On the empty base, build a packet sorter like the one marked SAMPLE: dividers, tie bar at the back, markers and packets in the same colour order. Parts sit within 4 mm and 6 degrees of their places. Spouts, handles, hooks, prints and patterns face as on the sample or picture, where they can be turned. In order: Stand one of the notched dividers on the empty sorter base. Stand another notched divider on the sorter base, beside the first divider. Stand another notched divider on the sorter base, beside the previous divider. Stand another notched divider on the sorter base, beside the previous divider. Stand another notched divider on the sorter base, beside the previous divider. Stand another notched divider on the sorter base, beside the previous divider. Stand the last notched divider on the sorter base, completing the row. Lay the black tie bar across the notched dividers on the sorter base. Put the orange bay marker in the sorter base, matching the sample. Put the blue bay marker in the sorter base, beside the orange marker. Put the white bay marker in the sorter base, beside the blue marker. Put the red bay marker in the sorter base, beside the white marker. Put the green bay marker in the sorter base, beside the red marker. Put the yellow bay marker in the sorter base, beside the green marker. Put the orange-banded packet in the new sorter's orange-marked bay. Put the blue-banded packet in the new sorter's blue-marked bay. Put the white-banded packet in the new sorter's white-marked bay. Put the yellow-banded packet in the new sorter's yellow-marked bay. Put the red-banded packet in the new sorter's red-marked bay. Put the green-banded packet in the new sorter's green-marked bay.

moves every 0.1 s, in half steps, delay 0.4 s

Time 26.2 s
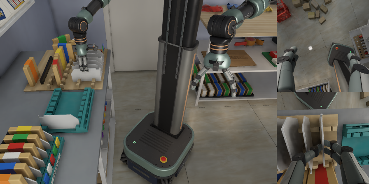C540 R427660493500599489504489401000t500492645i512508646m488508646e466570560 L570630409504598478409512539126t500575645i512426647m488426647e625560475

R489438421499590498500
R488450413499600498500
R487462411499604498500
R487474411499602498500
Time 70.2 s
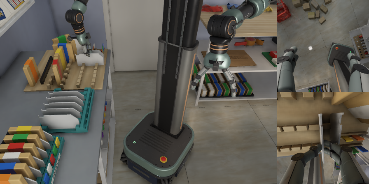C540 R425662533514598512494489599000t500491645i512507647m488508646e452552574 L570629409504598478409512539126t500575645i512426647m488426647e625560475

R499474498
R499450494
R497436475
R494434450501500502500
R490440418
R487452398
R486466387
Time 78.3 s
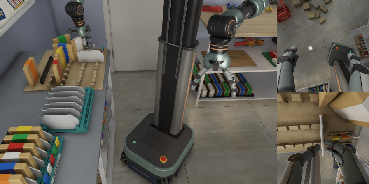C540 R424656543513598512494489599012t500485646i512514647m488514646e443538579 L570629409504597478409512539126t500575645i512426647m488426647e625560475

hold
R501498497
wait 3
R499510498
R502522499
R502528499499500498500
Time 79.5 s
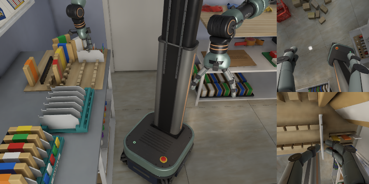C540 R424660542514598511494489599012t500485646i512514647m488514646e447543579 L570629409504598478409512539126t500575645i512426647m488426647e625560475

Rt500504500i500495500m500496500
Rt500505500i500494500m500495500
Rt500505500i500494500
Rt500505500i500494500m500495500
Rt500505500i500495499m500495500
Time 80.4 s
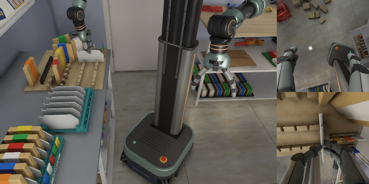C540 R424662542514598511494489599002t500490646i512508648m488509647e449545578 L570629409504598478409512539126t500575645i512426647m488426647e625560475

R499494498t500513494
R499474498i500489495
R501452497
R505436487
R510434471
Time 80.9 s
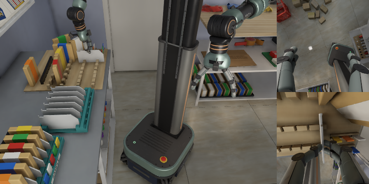C540 R424662542514598511494489599000t500492645i512507647m488508646e448545578 L570629409504598478409512539126t500575645i512426647m488426647e625560475

R519450442
R526474419501500502500
R525490398
R518496392
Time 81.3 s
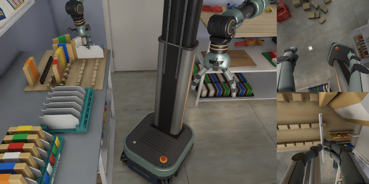C540 R425650540514598511494489599000t500492645i512507647m488508646e436531579 L570629409504597478409512539126t500575645i512426647m488426647e625560475

R510498385501500502500
R500500383
R491502383499500503500
R485502388499500503500
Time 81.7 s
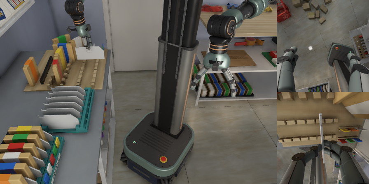C540 R429647521513599512494489599000t500492645i512507647m488508646e446546576 L570629409504597478409512539126t500575645i512426647m488426647e625560475

R478500389
R475500390502500504500
R465500393
R458500396
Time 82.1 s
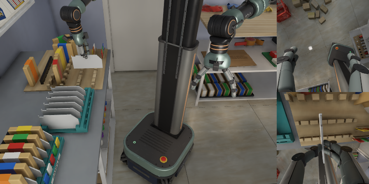C540 R427648494511599511495489599000t500492645i512507647m488508646e459570558 L570629409504598478409512539126t500575645i512426647m488426647e625560475

R450502409499500503500
R452508421
R464516446499500503500
R480522472
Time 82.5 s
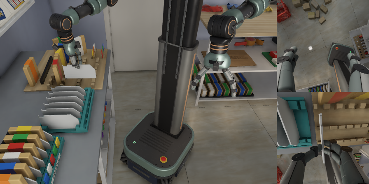C540 R420648475510599512495488599000t500492645i512507647m488508646e460580532 L570630409504598478409512539126t500575645i512426647m488426647e625560475

R494516492
hold
hold
hold
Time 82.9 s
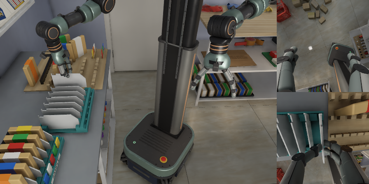C540 R413651463509599512495488599000t500492645i512507647m488508646e456581517 L570630409504598478409512539126t500575645i512426647m488426647e625560475

hold
hold
hold
R499498503
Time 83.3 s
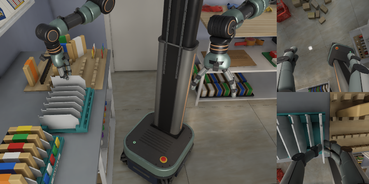C540 R412652463509599512495488599000t500492645i512507647m488508646e456581517 L570630409504598478409512539126t500575645i512426647m488426647e625560475

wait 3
R504506500501502502500
R507516501499504503500
R509522500
R507520501
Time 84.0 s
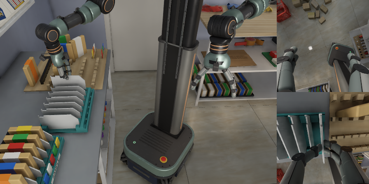C540 R412652463509599512495489599000t500492645i512507647m488508646e456581517 L570630409504598478409512539126t500575645i512426647m488426647e625560475

R502520499501500497500
R496522502499500494500
R495522503499500494500
R494520505499500494500
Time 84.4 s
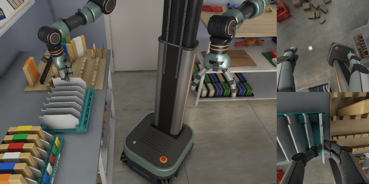C540 R413656463508599512497489599000t500492645i512507647m488508646e458582516 L570630409504598478409512539126t500575645i512426647m488426647e625560475

R496512502500500496500
hold
hold
hold
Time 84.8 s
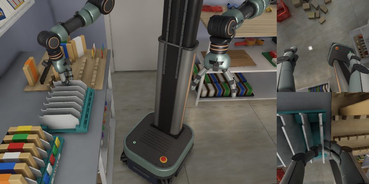C540 R412661463513598512496489599000t500492645i512507647m488508646e455581514 L570630409504598478409512539126t500575645i512426647m488426647e625560475

R501498502
Rt500509496i500492497m500493497
Rt500503499i500497499m500498499
Rt500499500i500501500m500501500
Rt500498500i500502500m500502500
Rt500497500i500503500m500503500
Rt500496500i500504500m500504500
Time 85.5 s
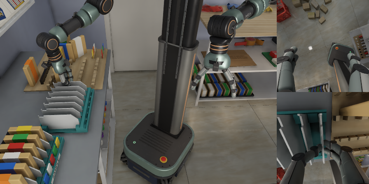C540 R412661463513598512496489599003t500490646i512509647m488510646e455581514 L570630409504598478409512539126t500575645i512426647m488426647e625560475

Rt500496500i500504500
hold
hold
Rm500501500
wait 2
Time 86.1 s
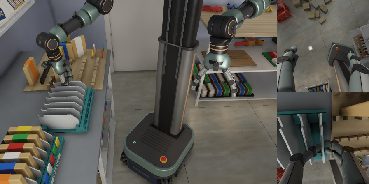C540 R412661463513598512496489599011t500485646i512513647m488513646e455581514 L570630409504598478409512539126t500575645i512426647m488426647e625560475

R498478501
R493456503500496500500
R471442514500486500500
R446442526501474502500t500496500i500504499m500504500
R425448538501460502500t500494500i500506499m500506500
R413458550500450504500i500506500
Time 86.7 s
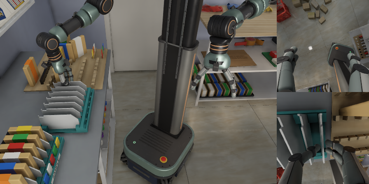C540 R412659463513598512496489599012t500485646i512514647m488514647e454581515 L570630409504598478409512539126t500575645i512426647m488426647e625560475

R414470561499440507500
R418478570497434508500
R422484579497428508500
R424490587495424509500
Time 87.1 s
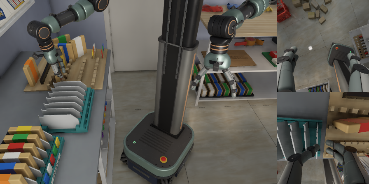C540 R397647470508599515470488595021t500480646i512518646m488519646e445577521 L570630409504598478409512539126t500575645i512426647m488426647e625560475

R429498589494424507500
R432502594494424505500
R441510594494428505500
R449518597495430504500
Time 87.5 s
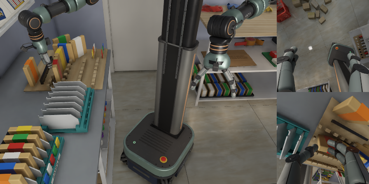C540 R381644486495599513429487570024t500479646i512520647m488520647e437570534 L570630409504598478409512539126t500575645i512426647m488426647e625560475

R461528596496436502500
R472538591498446501500
R484552569500460500500
R490562549501472502500
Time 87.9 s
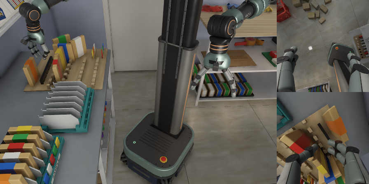C540 R369645503487599505406487531024t500479646i512520647m488520647e432559551 L570629409504598478409512539126t500575645i512426647m488426647e625560475

R495566527501484502500
R498566514501492502500
R502558504500496500500
R504548503
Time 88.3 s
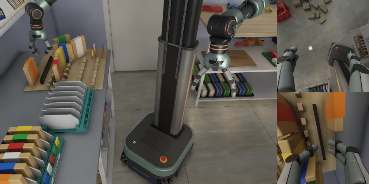C540 R363657520486599499401486495024t500479646i512520647m488520647e432558552 L570629409504597478409512539126t500575645i512426647m488426647e625560475

R503526501
R502510499
hold
hold
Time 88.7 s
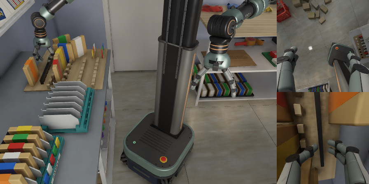C540 R362669523487599498401487491024t500479646i512520647m488520647e432564542 L570629409504598478409512539126t500575645i512426647m488426647e625560475

hold
hold
hold
R503496501
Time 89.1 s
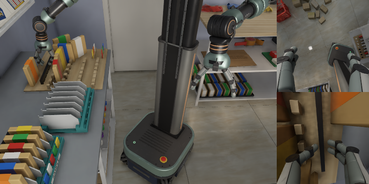C540 R362670522486599498401486491024t500479646i512520647m488520647e432565540 L570629409504598478409512539126t500575645i512426647m488426647e625560475

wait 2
R502498499
hold
R502504499
R502514499
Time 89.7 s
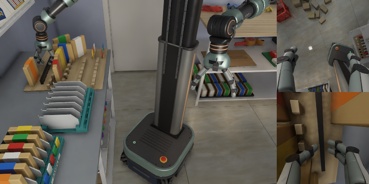C540 R363670523486599499401486491024t500479646i512520647m488520647e432565540 L570629409504598478409512539126t500575645i512426647m488426647e625560475

R502520499
R504522498
R504516498
hold
hold
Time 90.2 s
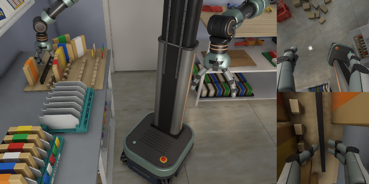C540 R363673522486599498401486491024t500479646i512520647m488520647e431566537 L570629409504598478409512539126t500575645i512426647m488426647e625560475

R503498501501500502500
Rt500505500i500495500m500495500
hold
Rt500505500i500494500m500495500
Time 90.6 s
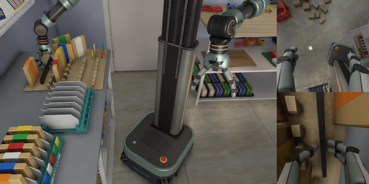C540 R363675522486599499401486491024t500479646i512520647m488520647e431566534 L570630409504598478409512539126t500575645i512426647m488426647e625560475

Rt500505500i500494500m500495500
Rt500505500i500494500m500495500
Rt500501500i500499500m500495500
Rt500506497i500495498m500496498
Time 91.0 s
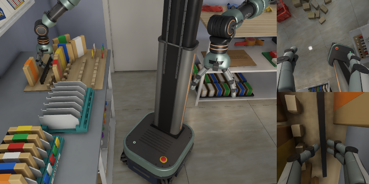C540 R363675522486599499401486491015t500484646i512515647m488516647e431566534 L570629409504598478409512539126t500575645i512426647m488426647e625560475

Rt500516492i500487494m500489495
Rt500525486i500481490m500483491
Rt500526486i500480490m500481491
hold
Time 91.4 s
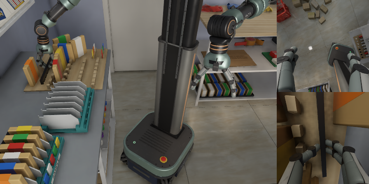C540 R363675522486599499401486491011t500485646i512513647m488513647e431566534 L570629409504598478409512539126t500575645i512426647m488426647e625560475

hold
R500472500
R500446500
R499420503
R503408501
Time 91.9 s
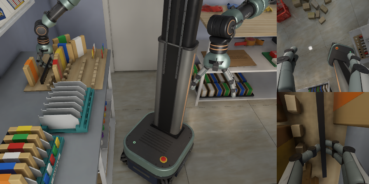C540 R363675522486599499401486491008t500487645i512512646m488512646e431566534 L570629409504598478409512539126t500575645i512426647m488426647e625560475

R502400495
R503408483
R502422462
R500442440
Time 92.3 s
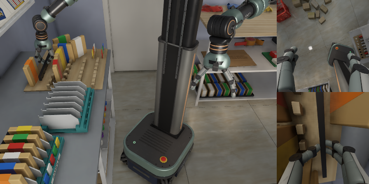C540 R362661523485599499401485491008t500487645i512512646m488512646e432560550 L570629409504598478409512539126t500575645i512426647m488426647e625560475

R502470415501502497500
R507488393
R516500384
R523502385500502500500
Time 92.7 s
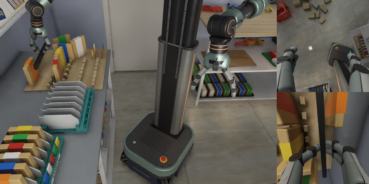C540 R363646516486599499401486491008t500487645i512512646m488512646e429552557 L570629409504597478409512539126t500575645i512426647m488426647e625560475

R533502387
R539500391
R544500393500502500500
R547502394
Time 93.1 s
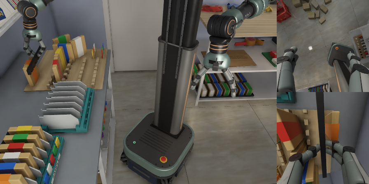C540 R364645496487599500401487492008t500487645i512512646m488512646e431564542 L570629409504598478409512539126t500575645i512426647m488426647e625560475

R554502395
R559502397497502499500
R563502404
R569502408500502500500
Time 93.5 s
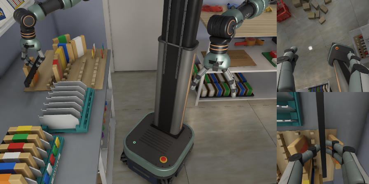C540 R373646471487599500401487494008t500487645i512512646m488512646e437572525 L570629409504598478409512539126t500575645i512426647m488426647e625560475

R574504418500502500500
R571508431
R554516450
R529522473
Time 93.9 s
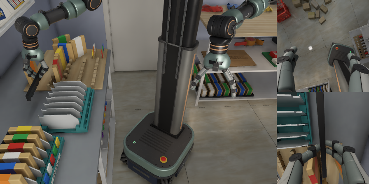C540 R386647450487599500401487495008t500487645i512512646m488512646e446577509 L570630409504598478409512539126t500575645i512426647m488426647e625560475

R512516492
hold
hold
R502498504
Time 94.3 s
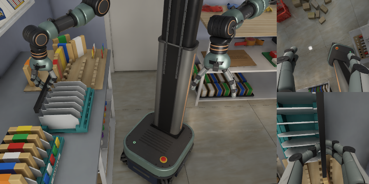C540 R396649439487599500401487496008t500487645i512512646m488512646e453579500 L570630409504598478409512539126t500575645i512426647m488426647e625560475

hold
hold
hold
R500498504
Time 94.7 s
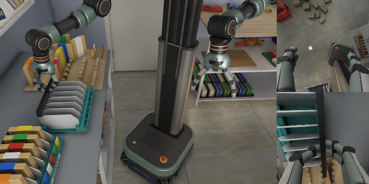C540 R397651438488599500401488496008t500487645i512512646m488512646e454579499 L570630409504598478409512539126t500575645i512426647m488426647e625560475

hold
hold
hold
R501506502500502500500
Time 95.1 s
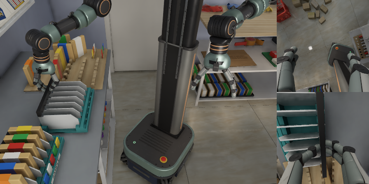C540 R397651438488599500401488496008t500487645i512512646m488512646e454579500 L570630409504598478409512539126t500575645i512426647m488426647e625560475

R501516502499502498500
R503522501
R501520502
R501522502
R501520502
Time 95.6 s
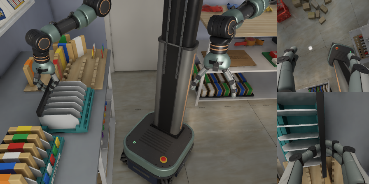C540 R397653439488599500401488497008t500487645i512512646m488512646e453579499 L570630409504598478409512539126t500575645i512426647m488426647e625560475

hold
R503502501
hold
hold
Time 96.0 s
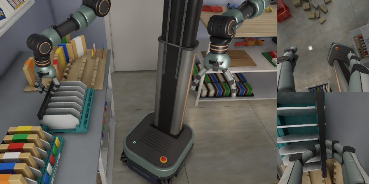C540 R397657439489599500401489497008t500487645i512512646m488512646e453578498 L570630409504598478409512539126t500575645i512426647m488426647e625560475

R501498502t500519491i500485494m500485494
Rt500507497i500495498m500495498
Rt500499500i500501500m500501500
Rt500498500i500502500m500502500
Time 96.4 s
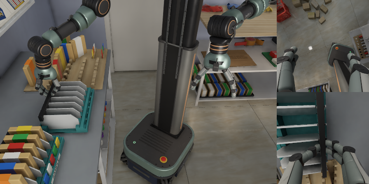C540 R397658439488599499401488497009t500487645i512512646m488512646e453578498 L570630409504598478409512539126t500575645i512426647m488426647e625560475

Rt500497500i500503500m500503500
Rt500497500i500504500m500504500
Rt500495500i500505500m500505500
hold
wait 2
